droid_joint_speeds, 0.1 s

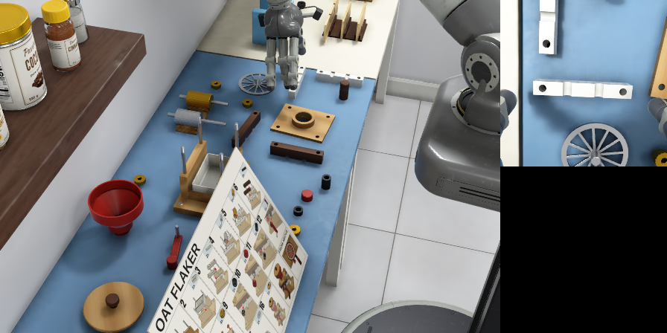R joints 34 64 1 68 -30 71 -143, 566 -378 68, -24 -1 -97, -11 99 1, 141, tips 0 -84 176, 30 125 157, 0 81 178, -30 125 157. Torso joints 907. Base. Camera 89 1090 1098, 28 -68 -67, -93 -38 -1

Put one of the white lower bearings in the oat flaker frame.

[0.01, 0.04, 0.00, 0.05, 0.02, -0.11, 0.05, 0.07, 0.000, 0.000, 0.000, 0.000, 0.000, 0.000, 0.000, 0.000, 0.000, 0.000, 0.000, 0.000, -0.001, 0.000, 0.000, 0.00]
